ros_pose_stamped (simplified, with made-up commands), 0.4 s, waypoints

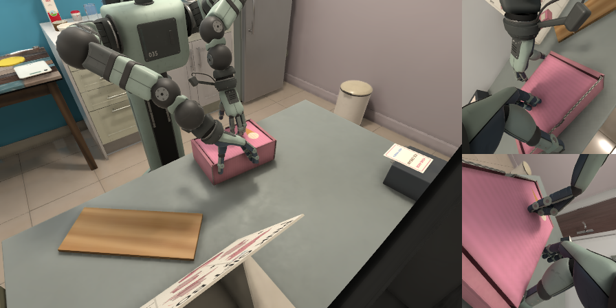R 636 -61 883, 31 -4 -95, 18 98 2, 81, tips 12 -10 103, 18 89 104, 3 89 106, -11 90 102. L 508 7 917, -22 3 -97, -97 12 22, 73, tips 13 4 105, 17 -79 107, 3 -83 105, -11 -84 102. Base. Camera 1056 -390 1379, -61 45 -65, 61 79 -3
right_pose: {position: {x: 0.6358, y: -0.0607, z: 0.8832}, orientation: {x: 0.093, y: 0.983, z: -0.005, w: 0.159}}
right_gripper: {position: 0.0806}
right_thumb: {thumb_x: 0.0124, thumb_y: -0.0104, thumb_z: 0.1032}
right_index: {index_x: 0.0180, index_y: 0.0893, index_z: 0.1041}
right_middle: {middle_x: 0.0033, middle_y: 0.0894, middle_z: 0.1057}
right_ring: {ring_x: -0.0109, ring_y: 0.0900, ring_z: 0.1017}
left_pose: {position: {x: 0.5085, y: 0.0073, z: 0.9169}, orientation: {x: 0.659, y: -0.744, z: -0.083, w: 0.075}}
left_gripper: {position: 0.0731}
left_thumb: {thumb_x: 0.0125, thumb_y: 0.0044, thumb_z: 0.1045}
left_index: {index_x: 0.0172, index_y: -0.0794, index_z: 0.1070}
left_middle: {middle_x: 0.0032, middle_y: -0.0831, middle_z: 0.1051}
left_ring: {ring_x: -0.0108, ring_y: -0.0836, ring_z: 0.1022}
base: {forward: 0.0000, left: 0.0000, turn_left: 0.000}

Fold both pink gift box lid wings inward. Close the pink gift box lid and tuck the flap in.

right_pose: {position: {x: 0.6364, y: -0.0599, z: 0.8831}, orientation: {x: 0.094, y: 0.982, z: -0.004, w: 0.161}}
right_thumb: {thumb_x: 0.0124, thumb_y: -0.0106, thumb_z: 0.1037}
right_index: {index_x: 0.0179, index_y: 0.0895, index_z: 0.1045}
right_middle: {middle_x: 0.0032, middle_y: 0.0895, middle_z: 0.1057}
right_ring: {ring_x: -0.0109, ring_y: 0.0893, ring_z: 0.1021}
left_pose: {position: {x: 0.5061, y: 0.0079, z: 0.9123}, orientation: {x: 0.658, y: -0.743, z: -0.092, w: 0.082}}
left_gripper: {position: 0.0739}
left_thumb: {thumb_x: 0.0126, thumb_y: 0.0043, thumb_z: 0.1046}
left_index: {index_x: 0.0182, index_y: -0.0855, index_z: 0.1040}
left_middle: {middle_x: 0.0042, middle_y: -0.0800, middle_z: 0.1056}
left_ring: {ring_x: -0.0108, ring_y: -0.0829, ring_z: 0.1021}
base: {forward: 0.0000, left: 0.0005, turn_left: 0.000}
